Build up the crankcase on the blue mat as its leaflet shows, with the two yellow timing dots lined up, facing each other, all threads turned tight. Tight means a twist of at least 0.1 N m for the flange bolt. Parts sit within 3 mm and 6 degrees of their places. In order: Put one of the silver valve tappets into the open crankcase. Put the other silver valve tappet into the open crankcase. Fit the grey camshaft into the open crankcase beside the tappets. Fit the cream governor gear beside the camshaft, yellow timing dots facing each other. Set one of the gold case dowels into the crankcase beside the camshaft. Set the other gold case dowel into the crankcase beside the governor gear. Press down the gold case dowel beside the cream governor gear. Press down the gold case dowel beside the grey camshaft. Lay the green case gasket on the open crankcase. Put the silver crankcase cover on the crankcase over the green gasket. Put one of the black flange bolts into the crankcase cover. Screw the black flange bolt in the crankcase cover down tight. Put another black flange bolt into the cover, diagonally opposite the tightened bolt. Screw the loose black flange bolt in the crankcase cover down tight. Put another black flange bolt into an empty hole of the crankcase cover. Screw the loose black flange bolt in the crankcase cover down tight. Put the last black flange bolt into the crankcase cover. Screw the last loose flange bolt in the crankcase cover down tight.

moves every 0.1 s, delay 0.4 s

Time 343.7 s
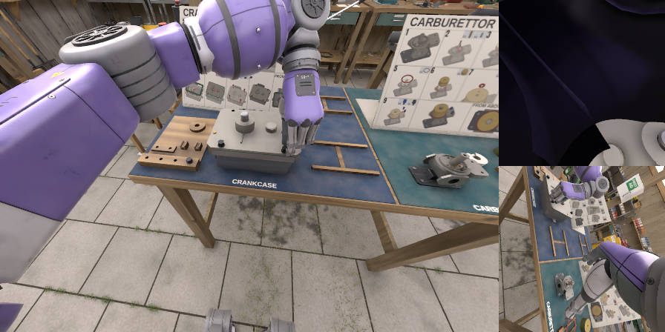C551 R604528276536591523446500584096t515488623i521606624m504606625r487607622e598486173 L522562314500600494493506600010t515471624i515436626m506457572r490460566e461524307

L500490500t500502500i500498500
L497480500500498500500
L481479502500488500500i500498500
L463486504500476500500e443495501
L447491507500467500500e422498495
L440494507499462500500e414501485
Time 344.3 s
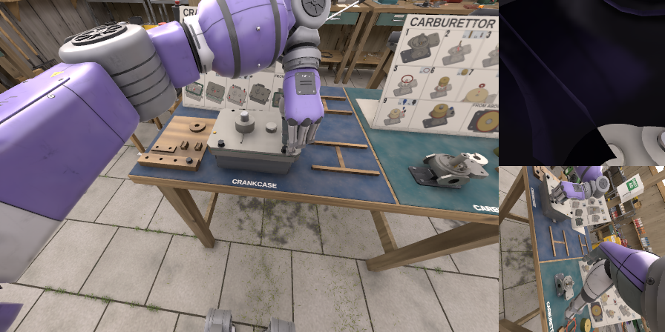C551 R604528276536591523446500584096t515488623i521606624m504606625r487607622e598486173 L522560314500600494493506600010t515471624i515435626m506457574r490460566e462523307

L438497507499459500500e414504475
L440498507500460500500e421503466
L440500507500460500500e427502458
L441502507499461500500e437501453
L446514506499465500500
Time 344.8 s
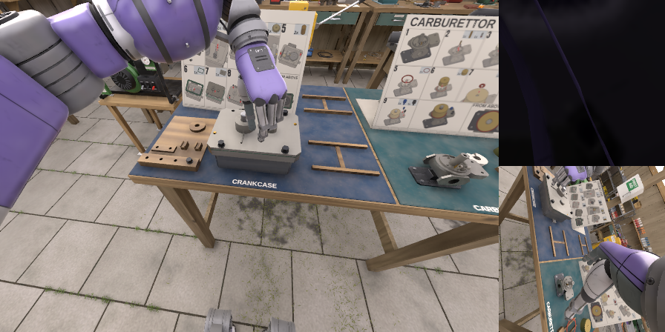C551 R604528276535591523446500584096t515488623i521606624m504606625r487607622e598486173 L501553317503600495450505586013t515473624i515434626m506457575r490460566e431521304

L453525506500470501500
L469533503500480501500
L485532502500490500500
L495528501500497500500
L499522500
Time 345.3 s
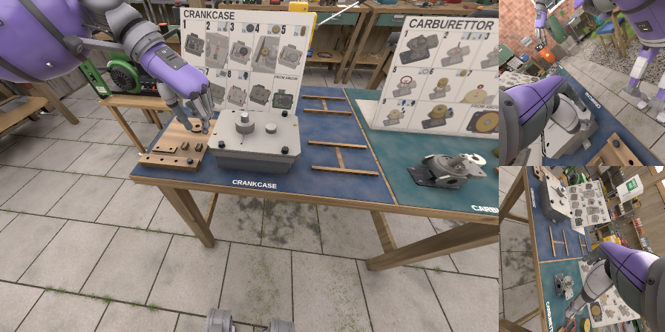C551 R605528276536591523446500584096t515488623i521606624m504606625r487607622e598486173 L471556321506600498405506532013t515473624i515434626m506457575r490460566e395524283

L500514500
L500510500
L500505500
hold
hold
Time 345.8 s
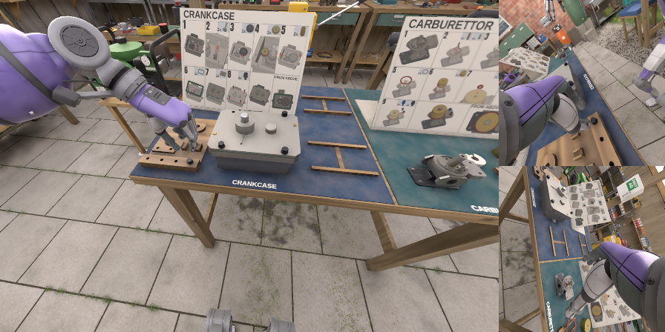C551 R604529276536591523446500584096t515488623i521606624m504606625r487607622e598486173 L462571321505600499401505513013t515473624i515434626m506457575r490460566e388529274

L500506500
L500513499
L500515499500501500500
L500512500
L501509500
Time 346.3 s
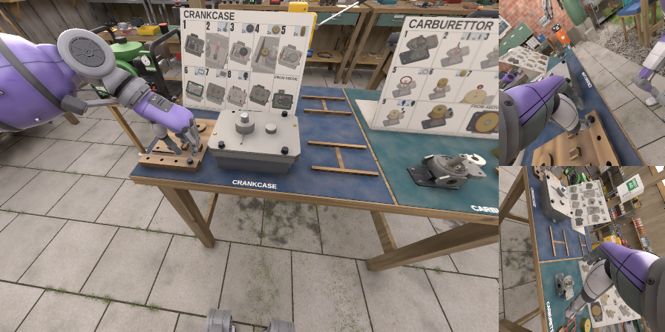C551 R604529276536591523446500584096t515488623i521606624m504606625r487607622e598486173 L462574321505600499401505513013t515473624i515434626m506457575r490460566e388530274

L500506500
L500503500
hold
hold
Lt500496500i500506500
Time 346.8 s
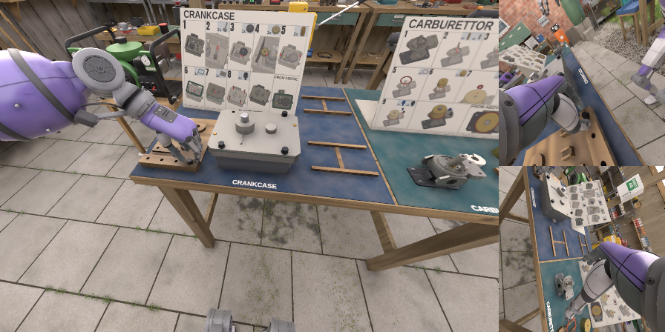C551 R604529276536591523446500584096t515488623i521606624m504606625r487607622e598486173 L462580321505600499401505514013t515473624i515434626m506457575r490460566e388532274

hold
Lt500495500i500506500
Lt500496500i501506500
Lt500496500i501506500
Lt500496500i501506500
Lt500496500i500501499
Lt500496499i501507498m500500499
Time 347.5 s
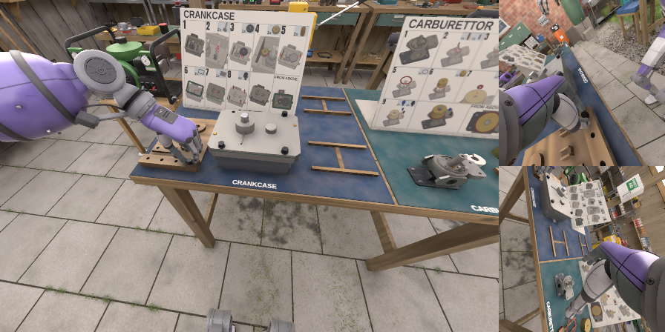C551 R604529276536591523446500584096t515488623i521606624m504606625r487607622e598486173 L462580321505600499401505514007t515470624i515439626m506457574r490460566e388532274

Lt501492497i502511496m500500497r500500497
Lt501488496i502515495
Lt501488496m500500497r500500497
Lt501487496i502515495m500500497r500500497
Lm500500497r500500497
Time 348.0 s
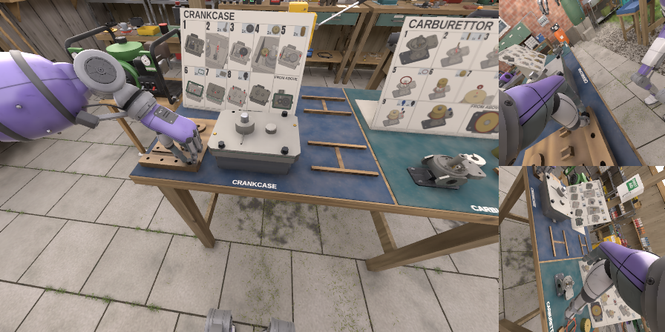C551 R604529276536591523446500584096t515488623i521606624m504606625r487607622e598486173 L462580321505600499401505514003t515467625i516442626m506457574r490460566e388532274

Lm500500497
Lm500500497r500500497
hold
Lm500500497r500499497
L499495500
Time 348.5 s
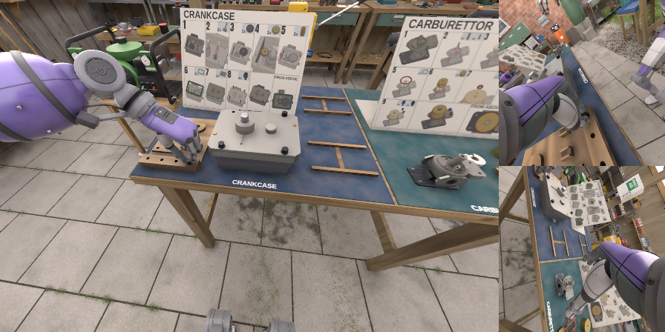C551 R604529276536591523446500584096t515488623i521606624m504606625r487607622e598486173 L462580321505600499401505514001t515466624i516444626m506456570r490460561e388532274

L499485500m500500497r500499498
L501472502500496500500
L504462504500489500500
L507460508500479500500m500499498r500499499
L510467511500469500500e495485493
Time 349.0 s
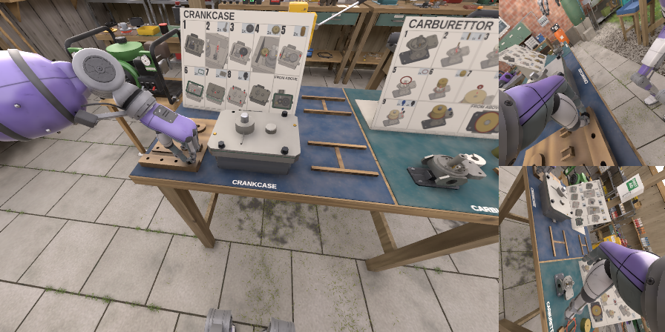C551 R604529276536591523446500584096t515488623i521606624m504606625r487607622e598486173 L462579321505600499401505514001t515467624i516444626m506456565r490459557e388532274

L513476514500463500500
L513484515500461500500
L513489515500460500500
L514490515501460499500
L514492515501460499500
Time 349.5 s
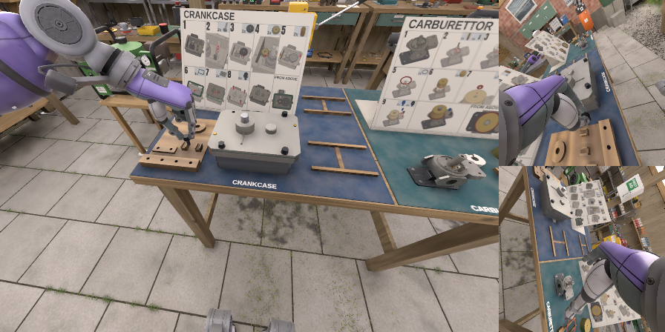C551 R604529276536591523446500584096t515488623i521606624m504606625r487607622e598486173 L465562325505600501402505478002t515467624i516444626m506455563r490457556e387527272

L513494515500460500500e518488521
L514495516500459500500e525486528
L514496516500460500500e529486530
L514497515500460500500
L513497515501461500500
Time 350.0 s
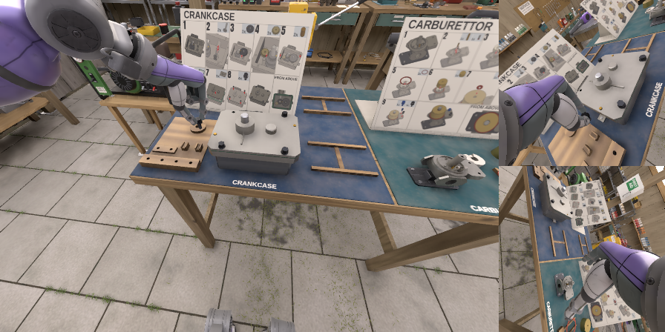C551 R604529276536591523446500584096t515488623i521606624m504606625r487607622e598486173 L472556333503600504441505419002t515467624i516444626m506455562r490457556e390522276

L513499515500460500500
L513499516500460500500e550490528
L513500515500461501500e551482522
L514499515500461501500e555473516
L513499514500462500500e553469509
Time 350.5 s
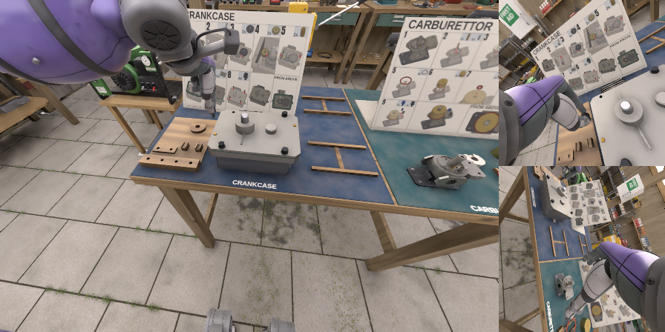C551 R604529276536591523446500584096t515488623i521606624m504606625r487607622e598486173 L479554342500600506510506401002t515467624i516444626m506455562r490457556e406515292

L511501513500465500500e551473504
L509501512500470500500e545480501
L508502509500476500500e539486499
L506503507501482500500e531493500
L504506505501487500500e519501501
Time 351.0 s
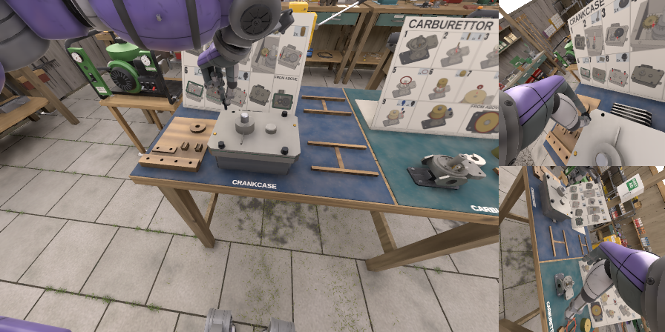C551 R604529276536591523446500584096t515488623i521606624m504606625r487607622e598486173 L486554350496600504572505431002t515467624i516444626m506455562r490457556e433505302

L502508503500492500500
L501509502
L500506501
L500503500
hold
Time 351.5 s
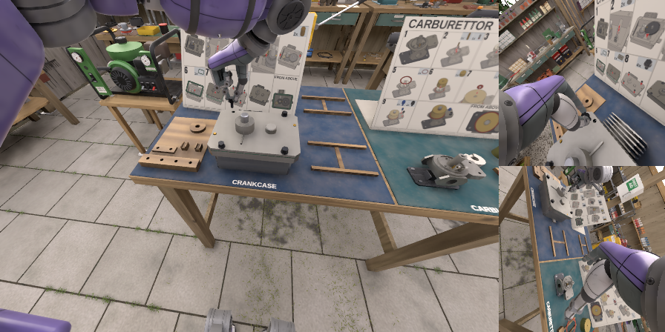C551 R604529276536591523446500584096t515488623i521606624m504606625r487607622e598486173 L489556354495600503592506462002t515467624i516444626m506455562r490457556e452499302

hold
L500501500
L500503500
L501504501501500500500t503487496r500499500
L500505501
L500505500
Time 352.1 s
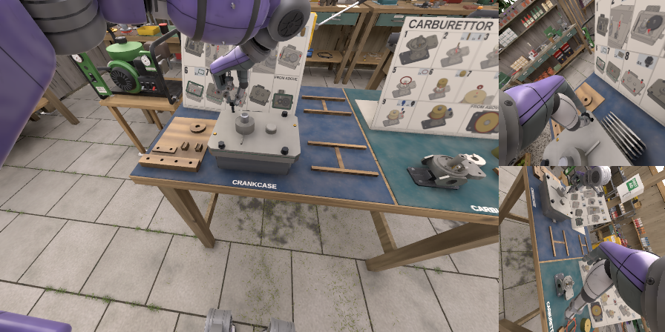C551 R604529276536591523446500584096t515488623i521606624m504606625r487607622e598486173 L489558354495600503593506463002t515467624i516444626m506455562r490457556e453500303

L500506500
L500506500
L500505500
L500505500
hold
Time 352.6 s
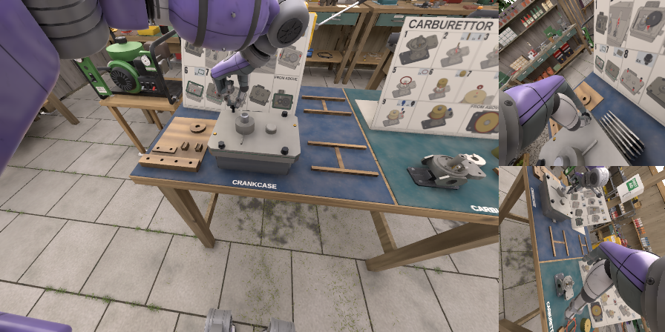C551 R604529276536591523446500584096t515488623i521606624m504606625r487607622e598486173 L489560354495600503593506463002t516467624i516444626m506455562r490457556e453501303

L500502500
hold
hold
L500500500
Lt500487496
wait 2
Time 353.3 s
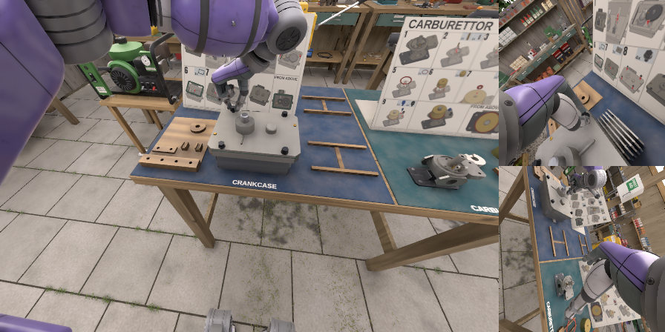C551 R604529276536591523446500584096t515488623i521606624m504606625r487607622e598486173 L489562354495600504593506463002t516467624i516444626m506455562r490456556e453503304

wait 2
L500500500500511500500
L500500500500525500500
L500500501500540499500
L500500501500551499500e450491490
L500501501500557499500
L500501500500557500500e444504485
L500501500500558500500
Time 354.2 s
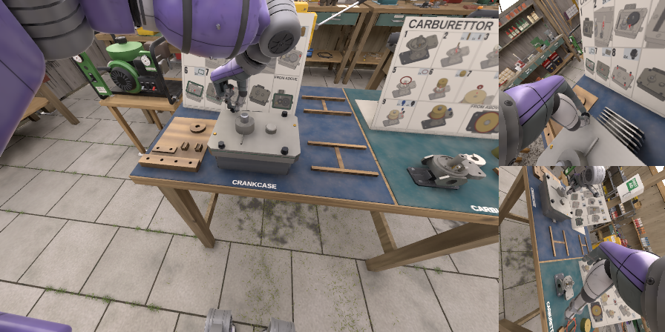C551 R604529276536591523446500584096t515488623i521606624m504606625r487607622e598486173 L489562355496600505581506442002t515467624i516444626m506455562r490456556e449502303

L500501500500557499500e453513483
L500501500500550499500
L500500500500544499500
L500501501500539499500
L500501501500538499500
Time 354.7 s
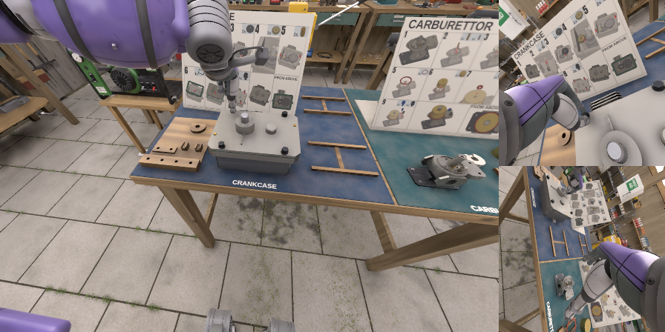C551 R604529276535591523446500584096t515488623i521606624m504606625r487607622e598486173 L490563355501600505492506400002t515467624i516444626m506455562r490456556e421502296

L501500501500538499500e499526506
Re500500501 L501500501500540500500e506538511
L501500501500545500500e519547517
L500501500500550500500
L500501500500553500500
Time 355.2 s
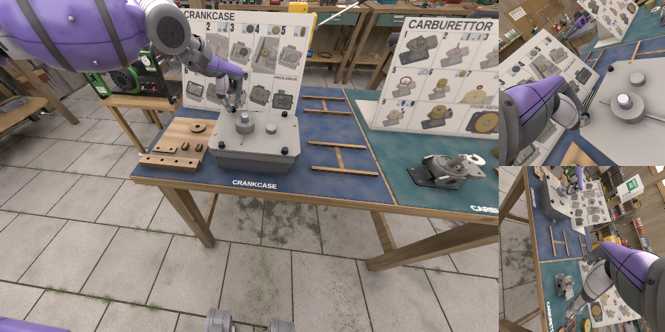C551 R604529276536591523446500584096t515488623i521606624m504606625r487607622e598486173 L490563355506600503424506435002t515467624i516444626m506455562r490456556e410510293

L501501500500554500500
L501501499500538500500
L501500499500517500500
hold
hold
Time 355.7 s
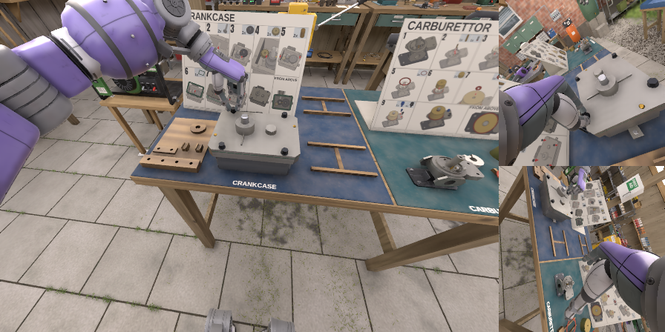C551 R604530276536591523446500584096t515488623i521606624m504606625r487607622e598486173 L490563355506600498401507516002t516467624i516444626m506455562r490456556e422527301

L499501500501499502500t500488497i502511496
L498501500502498501500t500495499i501505499
L498501501501495501500t500501500i500499500
L499501501500492500500t500502500
L499501500500486500500t500503500i500499499
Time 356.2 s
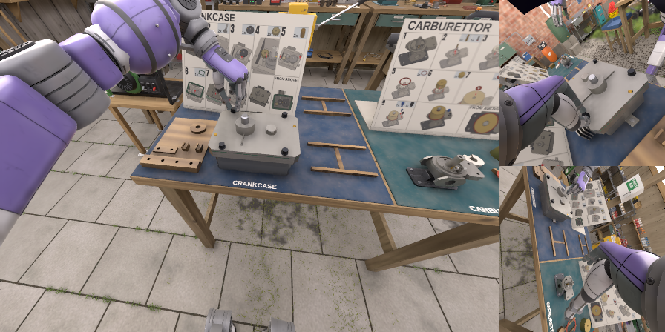C551 R604530276536591523446500584096t515488623i521606624m504606625r487607622e598486173 L491563354506600496408507539002t516467624i516445626m506455562r490456556e434527305

L499501500500478500500t500503500
L499500500500464500500t500505500i499496499m500500501e460498484
L499500500500452500500t500503500i499493499m500500502r500502504
L499499499500449500500t499500500i499492499m500501507r500501505
L500499499500454499500t500498500m500503506r500501505e477483486
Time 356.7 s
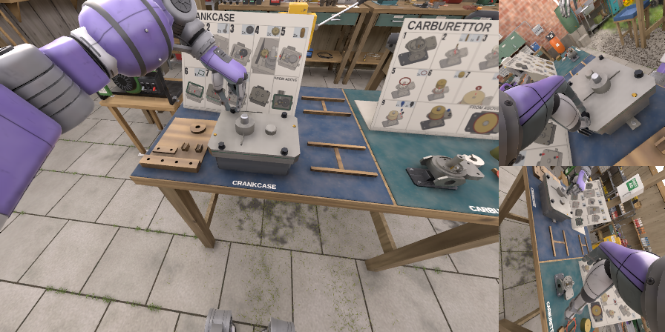C551 R604530276535591523446500584096t515488623i521606624m504606625r487607622e598486173 L490564355505600499403506523006t516469624i516442626m506455562r490456556e428528304

L501500499500456499500i500499500m500501507r500501506
L501500499500456499500i500502501m500499504
L501500499500456499500m500499504r500502504e504494502
L501499500500452500500i500502500r500501502
L500500501500446500500
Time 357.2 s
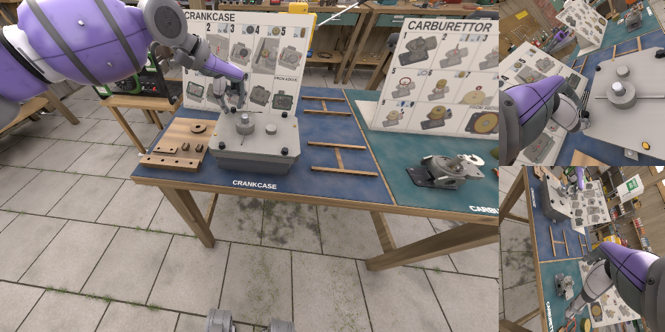C551 R604529276536591523446500584096t515488623i521606624m504606625r487607622e598486173 L490564355504600502413505451012t515472624i515434625m506457568r490458560e410524295

L501498501500443500500m500500501
L501500500500443500500e548490520
L501500500500442501500e553489518
L501500500499442501500e557486514
L501500500499442501500e563478509
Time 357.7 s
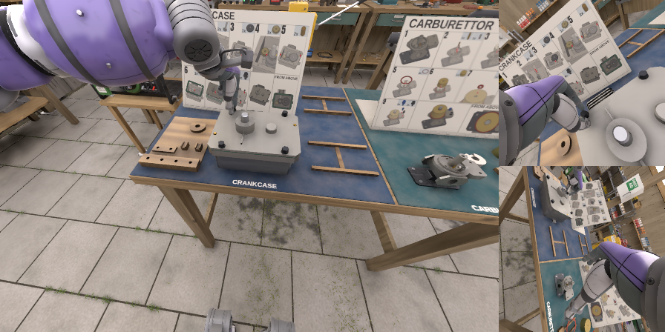C551 R604528276536591523446500584096t515488623i521606624m504606625r487607622e598486173 L490563354501600505490505401010t515471624i515436625m507457573r490460566e415518297

L501499500499444501500e562473502
L501498499500461501500e544482499
L501498499500483501500
hold
L499501500
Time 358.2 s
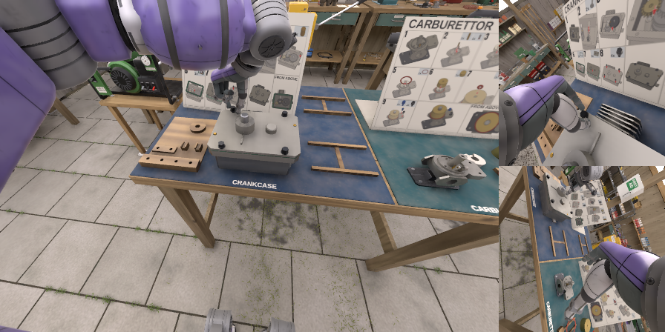C551 R604529276536591523446500584096t515488623i521606624m504606625r487607622e598486173 L490563354497600503581504441010t515471624i515436625m507457574r490460566e441511305

L500501500500500500500
hold
Lt500495500i500504500
hold
L500500501500501500500t500495500i501505500
